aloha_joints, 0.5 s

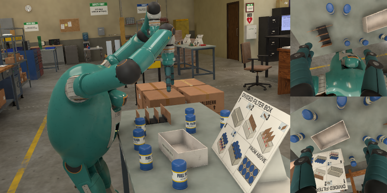R joints 103 61 -52 97 108 -114 -25, 436 -180 315, 0 1 -100, 0 100 1, 126, tips 0 -75 146, 12 74 147, -12 74 147. L joints 129 58 -63 92 -53 115 -14, 360 116 432, 0 0 -100, 0 -100 0, 126, tips 0 75 145, 12 -74 147, -12 -74 147. Torso joints 476. Base. Camera 499 -1494 576, -13 97 -23, 99 12 -7
[2.244, 1.009, -1.099, 1.608, -0.921, 2.012, -0.252, 1.00, 0.000, 0.075, 0.145, 0.012, -0.074, 0.147, -0.012, -0.074, 0.147, 1.797, 1.069, -0.906, 1.700, 1.890, -1.990, -0.430, 1.00, 0.000, -0.075, 0.146, 0.012, 0.074, 0.147, -0.012, 0.074, 0.147, 0.476, 0.000, 0.000, 0.000]

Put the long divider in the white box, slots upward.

[2.245, 1.010, -1.098, 1.612, -0.919, 2.011, -0.248, 1.00, 0.000, 0.075, 0.145, 0.012, -0.074, 0.147, -0.012, -0.074, 0.147, 1.797, 1.072, -0.905, 1.705, 1.891, -1.990, -0.427, 1.00, 0.000, -0.075, 0.146, 0.012, 0.074, 0.147, -0.012, 0.074, 0.147, 0.476, -0.003, 0.000, 0.001]
